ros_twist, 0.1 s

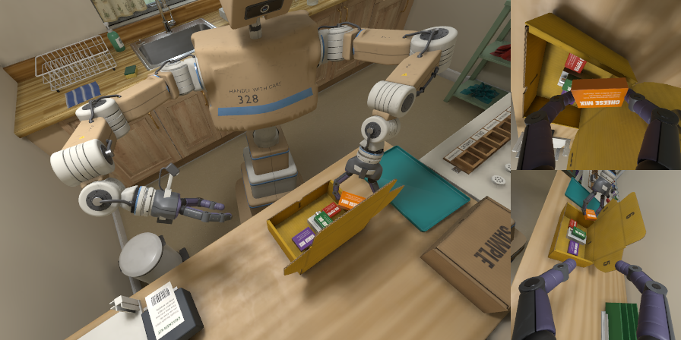R 526 -199 1144, 11 86 -50, 73 28 63, 56, tips 0 -37 146, 0 36 147. L 492 164 972, 29 -25 -93, 60 80 -3, 65, tips 0 46 146, 0 -35 147. Base. Camera 783 -116 1609, -60 3 -80, 19 97 -12

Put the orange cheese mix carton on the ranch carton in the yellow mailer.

right_twist: {linear: {x: 0.000, y: 0.000, z: 0.000}, angular: {x: 0.00, y: 0.00, z: 0.00}}
right_gripper: {position: 0.056}
right_thumb: {thumb_x: 0.000, thumb_y: 0.000, thumb_z: 0.000}
right_index: {index_x: 0.000, index_y: 0.000, index_z: 0.000}
left_twist: {linear: {x: 0.072, y: -0.262, z: 0.002}, angular: {x: -0.13, y: -0.12, z: -1.04}}
left_gripper: {position: 0.050}
left_thumb: {thumb_x: 0.000, thumb_y: 0.000, thumb_z: 0.000}
left_index: {index_x: 0.000, index_y: 0.000, index_z: 0.000}
cmd_vel: {linear: {x: 0.000, y: 0.000}, angular: {z: 0.00}}
